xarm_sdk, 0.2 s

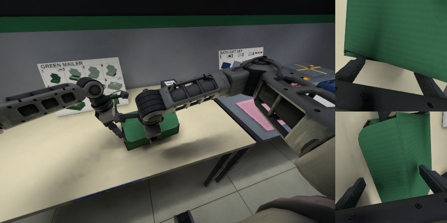R 427 -34 927, 47 5 -88, 87 9 48, 110. L 504 88 887, 2 -18 -98, -100 -8 -1, 99. Base. Camera 120 -24 1275, 72 -21 -66, -28 -96 0
right.set_servo_cartesian([427.3, -33.6, 927.0, 151.5, -0.1, 96.1])
right.set_gripper_position(850)
left.set_servo_cartesian([503.9, 87.9, 886.9, -179.7, -10.2, -85.2])
left.set_gripper_position(768)
base.move(0.0, 0.0, 0.0)

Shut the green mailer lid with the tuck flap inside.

right.set_servo_cartesian([435.9, -33.0, 938.0, 152.2, 0.2, 96.6])
left.set_servo_cartesian([502.6, 87.7, 881.2, -180.0, -10.0, -85.4])
base.move(0.1, 0.0, 0.0)
